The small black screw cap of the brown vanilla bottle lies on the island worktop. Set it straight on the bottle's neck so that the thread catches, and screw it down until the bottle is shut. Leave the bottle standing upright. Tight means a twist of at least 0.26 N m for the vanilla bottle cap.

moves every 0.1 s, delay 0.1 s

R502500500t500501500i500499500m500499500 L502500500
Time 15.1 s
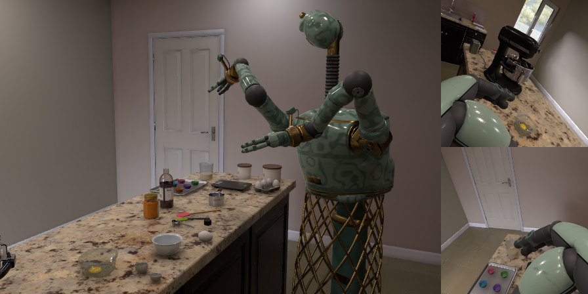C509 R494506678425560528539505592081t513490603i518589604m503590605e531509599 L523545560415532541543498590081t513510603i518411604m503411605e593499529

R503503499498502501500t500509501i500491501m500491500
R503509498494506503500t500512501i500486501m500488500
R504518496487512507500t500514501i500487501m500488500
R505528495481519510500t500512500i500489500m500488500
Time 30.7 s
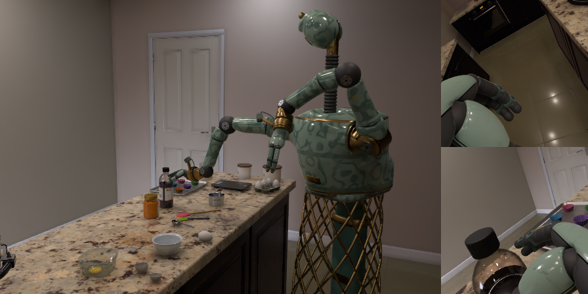C509 R444603683407538500499499600081t513490603i518589604m503590605e508541652 L538560551483598505510496599044t513489605i518432605m504432605e590493544

R501507499499503507500 L506505498497497490500
R502504500499502503500 L504503499498498494500
R503501500
R503499499500500501500
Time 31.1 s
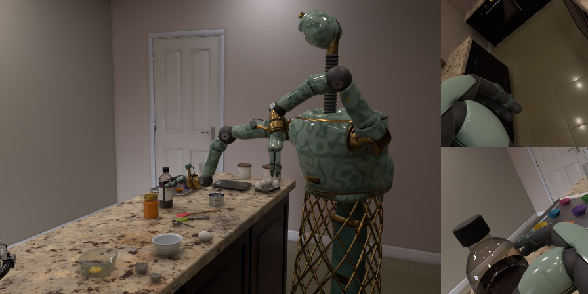C509 R443606683404528504504500600081t513490603i518589604m503590605e508549649 L540563550499600501506499600044t513489605i518432605m504432605e586495546

L502500499500500500500
hold
hold
hold
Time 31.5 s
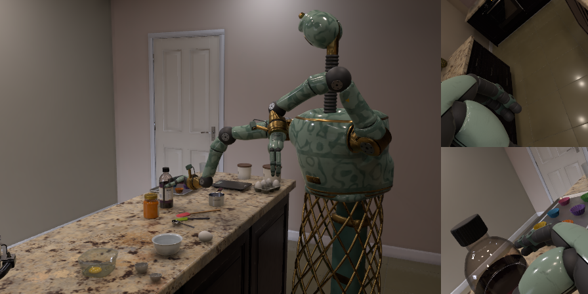C509 R443607683404527504504500600081t513490603i518589604m503590605e508549649 L540563550500600500506500600044t513489605i518432605m504432605e586496546

L503500500
R501498500
L503500499
hold
hold
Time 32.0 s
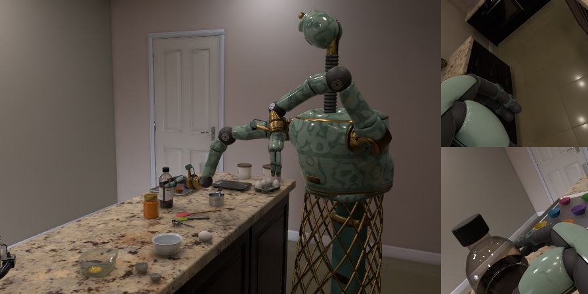C509 R443606683404527504504500600081t513490603i518589604m503590605e508549649 L541563550500600500506500600044t513489605i518432605m504432605e586495546

hold
R498499500t500504501i500492501m500494500
R495499500
R495499500t500508501i500493500m500494500
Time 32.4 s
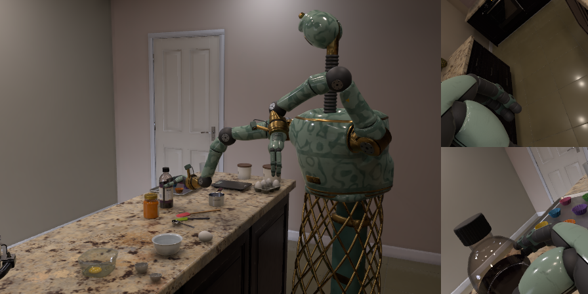C509 R442606683404527504504500600081t513492604i518584605m503586605e508550649 L541563550500600500506500600044t513489605i518432605m504432605e586495546

R496499500t500507500i500495500m500494500
R498499500t500505500i500494500m500494500
R500499500t500505500i500494500m500495500
R501498500t500506500i500494500m500495500
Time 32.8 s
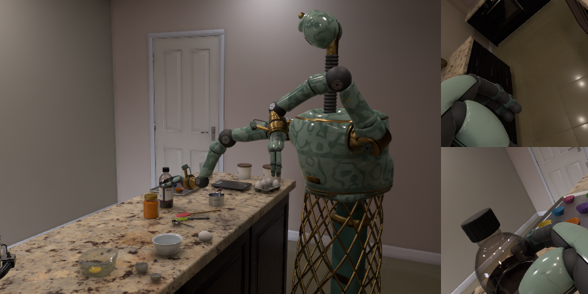C509 R439607683404527503504500600066t513499604i517576605m503579605e508552648 L541563550500600500506500600044t513489605i518432605m504432605e586495546

Ri500494500m500495500
Rt500505500i500494500m500495500
Rt500505500i500499500m500495500
Rt500505500i500501500m500495500
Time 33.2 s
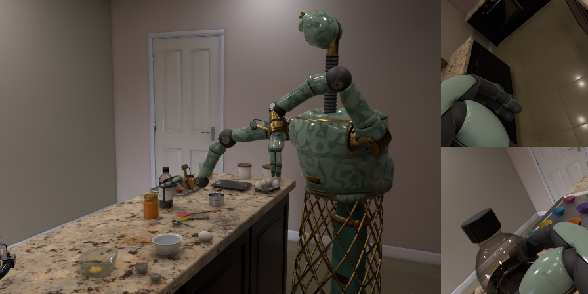C509 R439607684404527503504500600054t513505604i517570605m503573605e508552648 L541563550500600500506500600044t513489605i518432605m504432605e586495546

Rt500501500i500499500m500500501
Rt501516499i500487499m500495499
R504498498t502532494i500476496m500488498
Rt504543486i499470492m500484496
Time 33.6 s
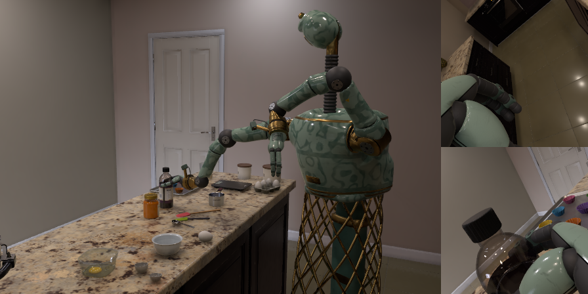C509 R439607683404527503504500600049t513509604i518569605m503572605e508552648 L541563550500600500506500600044t513489605i518432605m504432605e586495546

hold
Rt504541485i499469491m501481496
hold
hold
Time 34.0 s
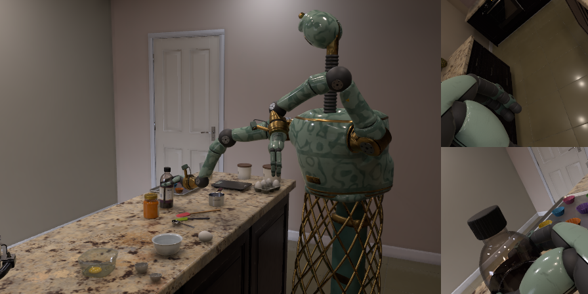C509 R439607683404527503504500600044t514513604i518568605m503571605e508551648 L541563550500600500506500600044t513489605i518432605m504432605e586495546

hold
hold
hold
hold
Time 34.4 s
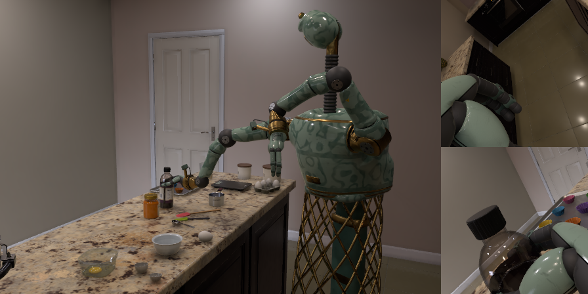C509 R439607683404527503504500600044t514513604i518568605m504570605e508552648 L541563550500600500506500600044t513489605i518432605m504432605e586495546

hold
R503498501
hold
hold
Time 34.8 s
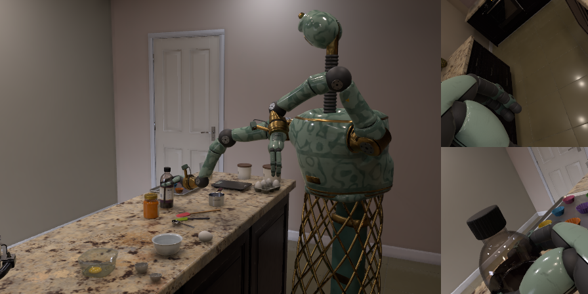C509 R439607683404527503504500600044t514512604i518567605m504570605e508551648 L541563550500600500506500600044t513489605i518432605m504432605e586495546

R503499500
hold
R503498500
R503495500500498500500
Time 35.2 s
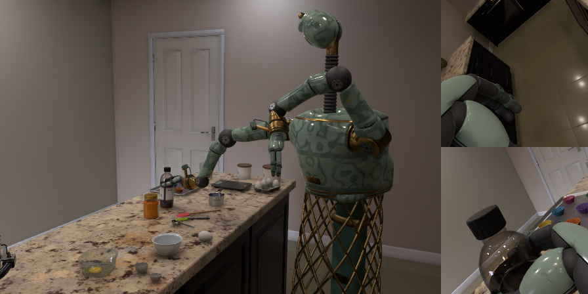C509 R439607683404527503504500600044t514513604i518567605m504570605e509552648 L541563550500600500506500600044t513489605i518432605m504432605e586495546

R502491500500496500500
R502482500501491500500
R504473499501486500500
R509467495500484500500e505469517 Le497502502
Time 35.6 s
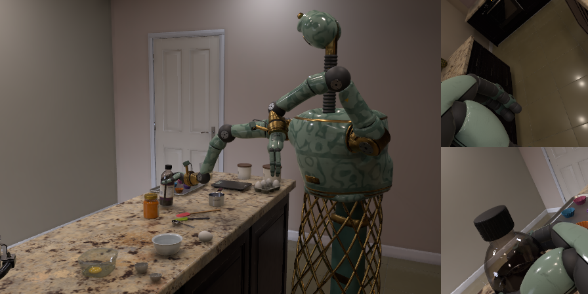C509 R439602683404528493493500600040t511514604i518565604m504568605e509547651 L540563550500600500506500600044t513489605i518432605m504432605e586495546

R513467490500482500500
R515474485500481501500
R515483483500482501500
R513490485500482500500
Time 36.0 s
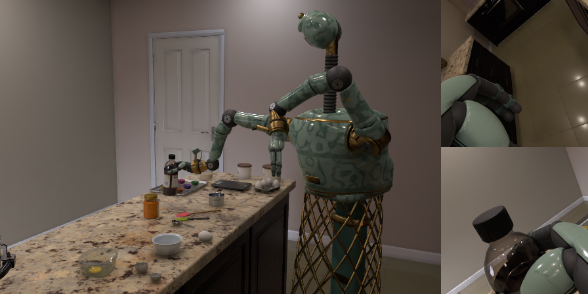C509 R444591678410528468466500594040t511514604i518565604m504568605e512533659 L541563550500600500506500600044t513489605i518432605m504432605e586495546

R511495486500481500500
R515497482500481501500
R521498476500481501500
R524498471500481500500t508538486i499473492m499484495
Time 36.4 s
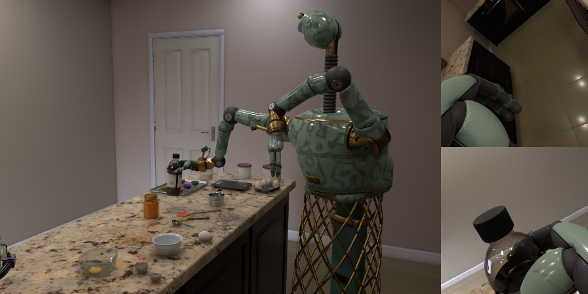C509 R450589670422527443441500581040t511514604i518565604m504568605e514530661 L540563550500600500506500600044t513489605i518432605m504432605e586495546

R525498469500481500500 L503500499500499500500
R526498468500481500500 L502500499500492500500
R526499467500481500500 L501500500500482501500
R526499466500480500500 L501500500500472501500
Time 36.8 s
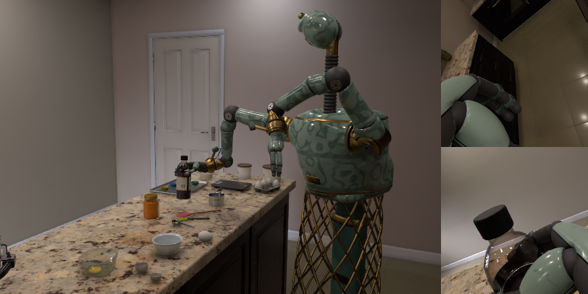C509 R462589655442527423421501561040t513514604i517565604m503567605e513529660 L541563550500600500496500600044t513489605i518432605m504432605e585496546

R526499465500480500500 L501500500500464500500
R528499464500481501500 L502501500500458500500
R530499462500481501500 L503501500500454500500
R531499459501480500500 L503500499500452500500e478526500
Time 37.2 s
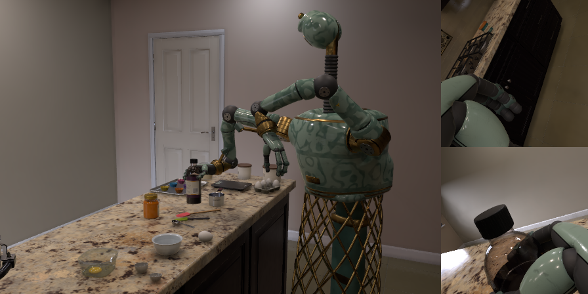C509 R474590640466527410407501535039t514514604i517565604m503567605e512529658 L540563550500600500442500581044t513489605i518432605m504432605e578501551

R532499457501481500500 L503500499500452501500e480528492
R532499457500482500500 L503501499500452501500
R532499457500482500500 L504500499500452500500
R533500458500483501500 L504500500500452500500
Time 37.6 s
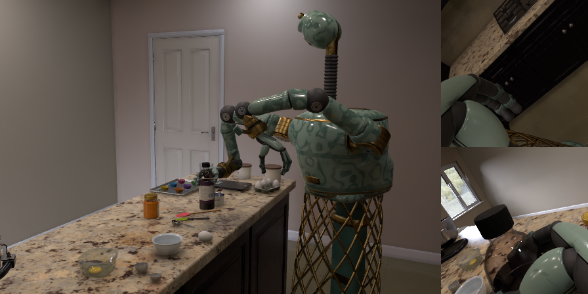C509 R488590621492527404400501508039t514514604i517565604m503567605e510528652 L540563550500600500402499519044t513489605i518432605m504432605e571511548

R533500458500484501500 L503501501500451500500e498514481
R533500458500485500500t504538486 L503500500499451500500e503513471
R533500457500486500500 L504500499500452500500e510511464
R533500456501488500500 L504501499500452500500e517510461
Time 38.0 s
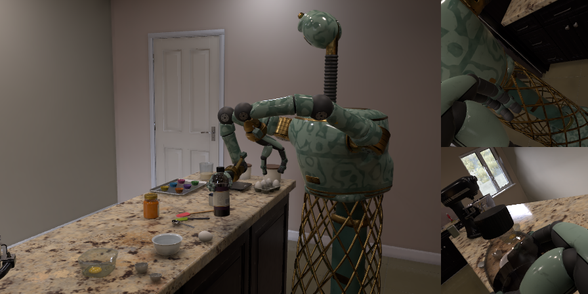C509 R503590602514527405401501485039t513514604i517565604m503567605e508529646 L540563550500600500415500447044t513489605i518432605m504432605e572515538

R534500456501489500500 L504500500500451500500e522510461
R534500457500489501500 L504500501500451500500e527511463
R534500458500490501500 L503500501500451500500e529512467
R533501458500491500500 L502499501500451500500
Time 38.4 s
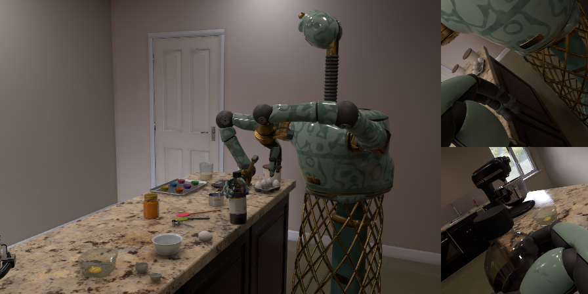C509 R518590583530527408405500469039t513514604i517565604m503567605e506532636 L540563549500600500474500403044t513489605i518432605m504432605e583518520

R533502458500491500500e502509463 L502499501500452500500
R533503457501493500500 L502500501500455500500e529490490
R532506456501495500500 L502500501501460500500
R528510457500496500500 L502500501501469500500
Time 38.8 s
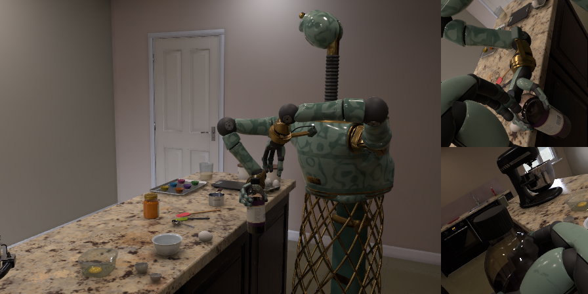C509 R532591564540527412409501459039t513514604i517565604m503567605e507538620 L540563550500600499544499410044t513489605i518432605m504432605e599516511

R524512461500497500500 L501500501501479500500
R517510471 L500500501500489500500
R511507483501499500500 L501500501
R505504493
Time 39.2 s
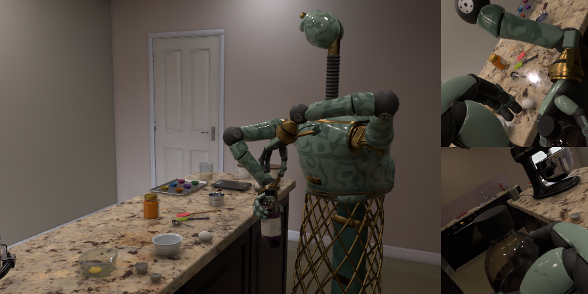C509 R541596549543527414411501455039t513514604i517565604m503567605e512545607 L541563549500600500566500425044t513489605i518432605m504432605e605511512

L501500502500500500500
hold
hold
R501499501
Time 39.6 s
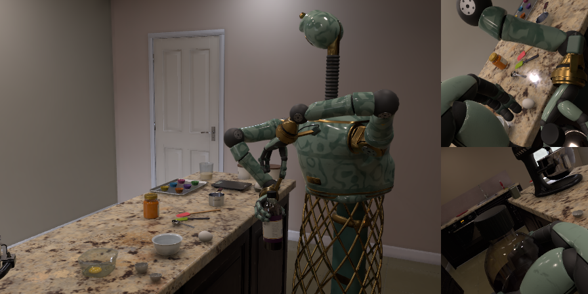C509 R542597548544527414411501455039t513514604i517565604m503567605e513546606 L541563549500600500567500425044t513489605i518432605m504432605e605511512

hold
R500500501 L501500502
R499501501 L501500503
hold
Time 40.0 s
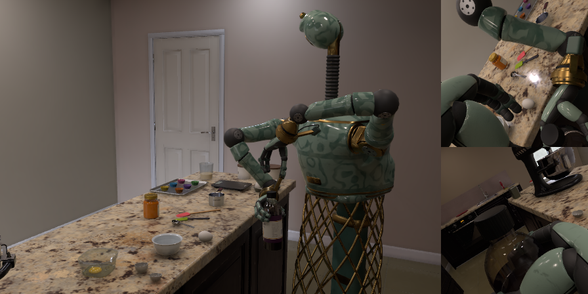C509 R542597548544527414411501455039t513514604i517565604m503567605e513546606 L541563550500600500566500425044t513489605i518432605m504432605e605511512

hold
L500506503
L499514504
L498523505
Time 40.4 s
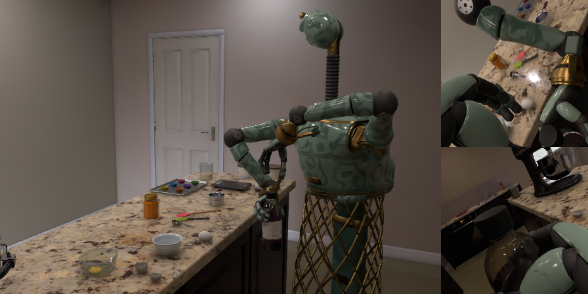C509 R541597548544527414411501455039t513514604i517565604m503567605e513546606 L540565550500600500566500425044t513489605i518432605m504432605e604511512

L497529505
L498528505
L499523504
L501516502
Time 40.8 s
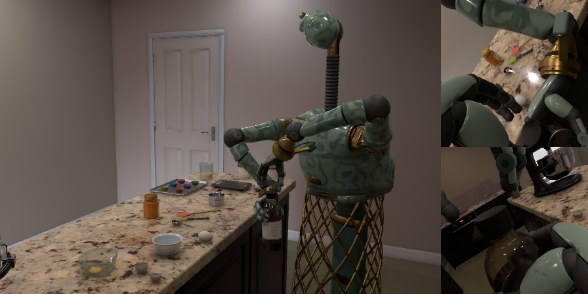C509 R541597548543527414411501455039t513514604i517565604m503567605e513546606 L539577552500600500566500425044t513489605i518432605m504432605e600514512

L502511501
L501507501
L501504501
L501502502
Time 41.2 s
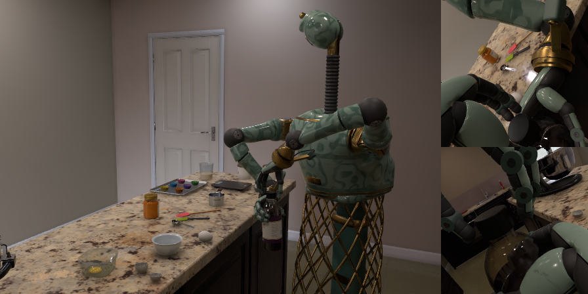C509 R541597548544527414411501455039t513514604i517565604m503567605e513546606 L539581552500600500566500425044t513489605i518432605m504432605e598516512

hold
hold
hold
Lt500495500i500505500m500505500
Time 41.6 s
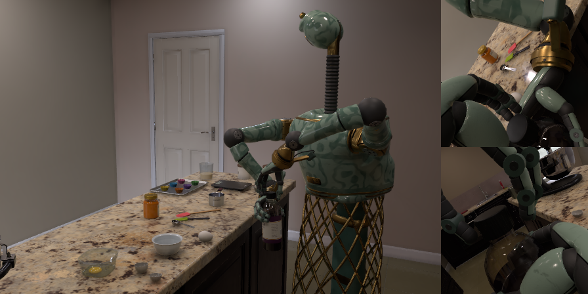C509 R541597548544527414411501455039t513514604i517565604m503567605e513546606 L539582552500600500566500425044t513489605i518432605m504432605e597516512

hold
Lt500495500i500505500m500505500
Lt500495500i500505500m500505500
Li500505500m500505500
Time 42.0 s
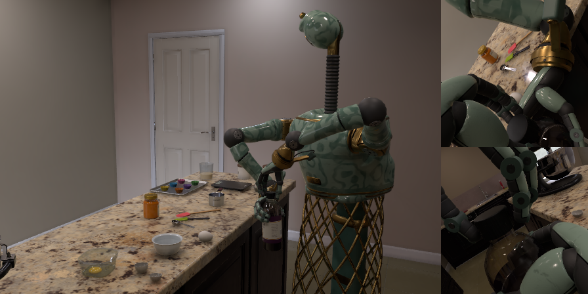C509 R541597548544527414411501455039t513514604i517565604m503567605e513546606 L539582552500600500566500425034t513484605i518438605m504438605e597516512

Lt500496500i500505500m500505500
Lt500495500i500505500m500505500
Lt499500500i500505500m500505500
Li500501500m500505500
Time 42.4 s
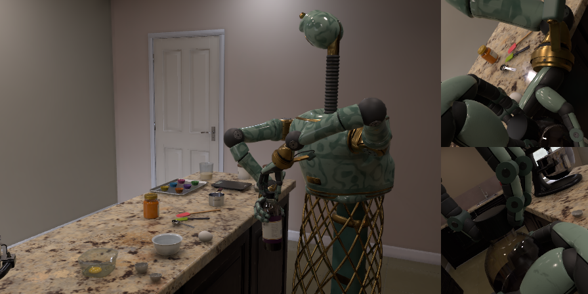C509 R541597548544527414411501455039t513514604i517565604m503567605e513546606 L539582552500600500566500425025t513481605i518443606m504444605e597516512

Lt500490497i500505498m500502499
Lt503472491i499515495m500505497
Lt505461482i499524490m500510495
Lt505463483m500511495
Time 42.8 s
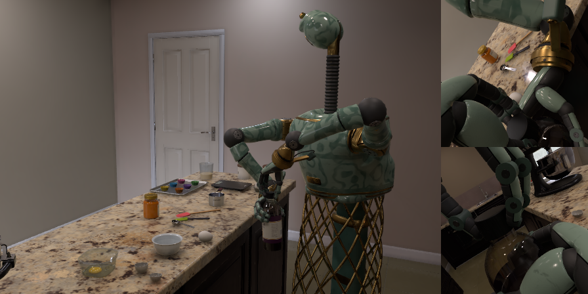C509 R541597548544527414411501455039t512514604i517565604m503567605e513546606 L539582552500600500566500425022t512478604i517444605m503445605e597516512

Lt505464483i499526489m501512495
Lt506464482i499527488
L501500501t506463481m501512495
Lt506462481
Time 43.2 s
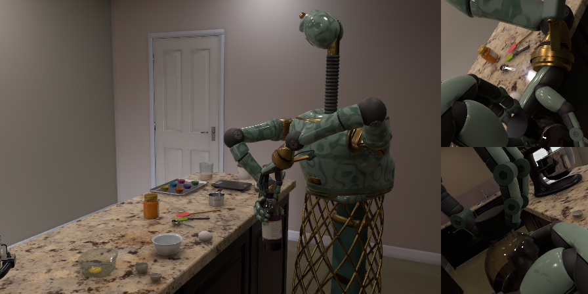C509 R541597548543527414411501455039t512514604i517564604m503567605e513546606 L539582552500600500566500425020t512478604i520444605m504446605e597516512

L502500501500506500500t506461480i497527487
L502500501500517500500t507461479i497528487m501513495
L501500501500530500500t507460478i497528486m501513494
L501500501500540500500
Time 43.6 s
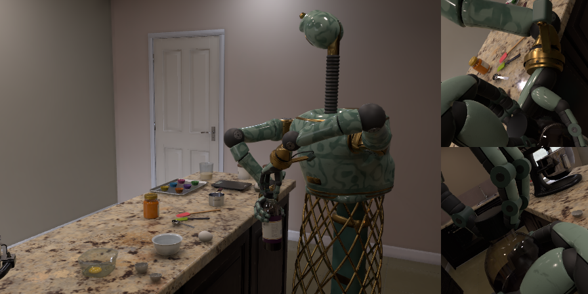C509 R541597548543527414411501455039t512514604i517564604m503567605e513546606 L539582552500600500552500414020t513478604i518444605m504446605e597520510

L501500501500546500500
Rt504538486i500474493m501484494 L501501501500548501500
L502500502499548501500
L502500502499548500500
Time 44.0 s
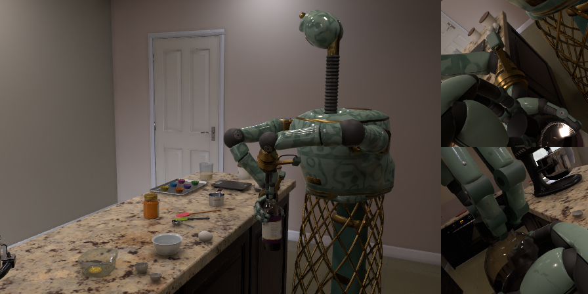C509 R541597547543527414411501455039t512514604i518564604m503567605e513546606 L538582551500600500484500401020t513477604i520444605m504446605e585530514

L502500501499548500500
L502500500499548501500
L501501500499548501500
L501501499499548501500
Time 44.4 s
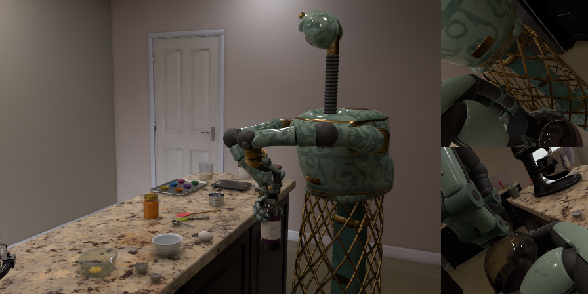C509 R541597548543527414411501455039t511515603i519564604m504568604e513546606 L538582552500600501421501438020t513477604i520444605m504446605e572533526

L502500499498548501500e484497532
L502500499498548501500e490488529
Rt507537487 L501500498499548501500
L501500498499548502500e499486514
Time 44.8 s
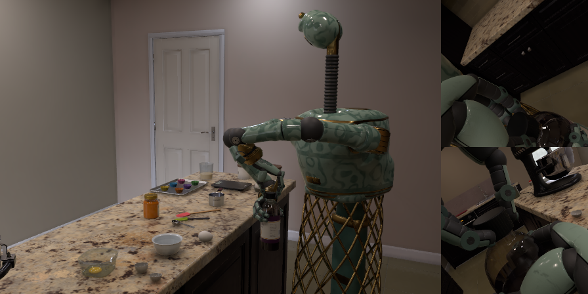C509 R541597548544527414411502455039t511515603i519565604m504568604e513546606 L538582552501600501400501507020t513477604i520444605m504446605e565530540

L501500498499549502500
L501501498499549502500
L500501499500548502500
L500500499501548502500
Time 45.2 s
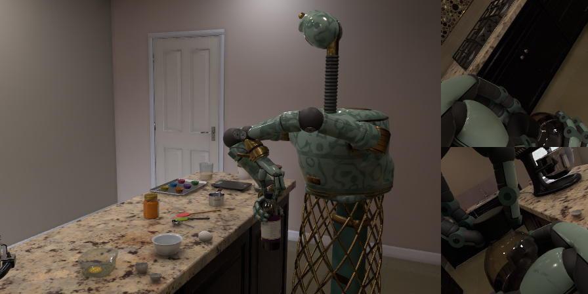C509 R541597548544527414411502455039t513515604i518564604m503567604e513546606 L538582552501600499432501573020t512477604i520444605m504446604e566524543

L500500499501548502500
L501500500500548501500
L501501500501549501500t509460478i497529486
L501501500501549501500
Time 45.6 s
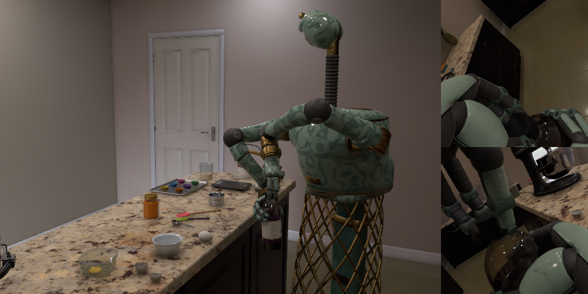C509 R541597548544527414411502455039t514514604i518564604m503567604e513546606 L538582552501600499498501600020t512477604i520445605m504446604e570517539

L501500500501548501500
L501500500501548500500
L501500501501547500500m500511496
L502500501501544501500
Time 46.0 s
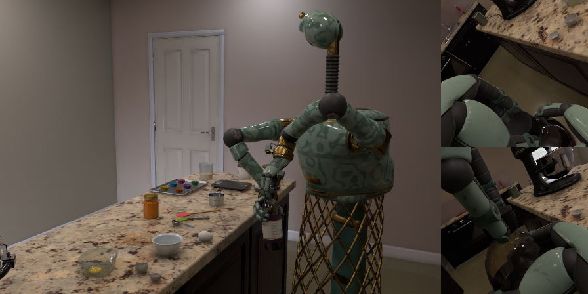C509 R541597548544527414411502455039t515514604i518564604m504567604e513546606 L538583552501600499566500575019t518478604i518445605m504449604e578513529

L502500501501540501500t500459478m501508497
Rt502538486 L502500501500536500500
L502499502500532500500
L502499502501528500500t494461479
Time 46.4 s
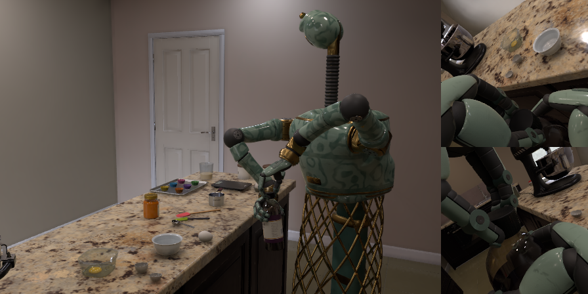C509 R541597548543527414410501456038t514515604i518564604m504567604e513546606 L538583552500600499596500526017t524477604i516444605m504450604e589514518

L502500502500524500500
L502500502500519500500t491462479
L501499502500513500500
L501499502500507500500t487463480i500531485
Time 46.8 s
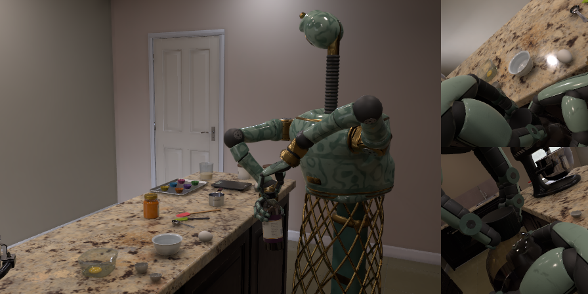C509 R541597548543527414410501456038t514515604i519563604m504567604e513546606 L538583552500600500600500494015t527475603i516443605m504451604e595515514

hold
Lt485463479
hold
hold
